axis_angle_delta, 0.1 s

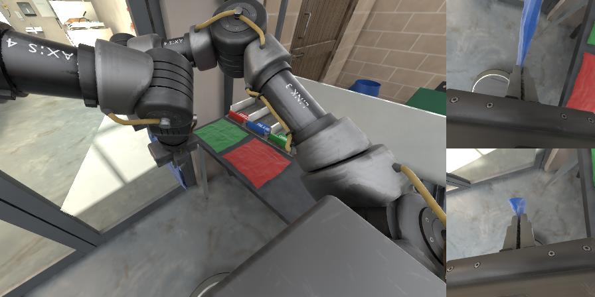R 646 -55 220, 34 4 -94, 13 -99 0, 2. L 456 -80 220, 34 5 -94, 13 -99 0, 2. Base. Head -32 43. Camera 121 -43 564, 62 -38 -68, -52 -85 0

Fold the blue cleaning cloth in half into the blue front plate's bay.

right position: 0.0 -0.1 0.0; rotation: 0.31 -0.94 -0.15 0.1; gripper: 0.5
left position: 0.0 -0.1 0.0; rotation: 0.48 -0.25 0.84 0.1; gripper: 0.0
base: 0.0 0.0 3.9
head: 0.1 0.0
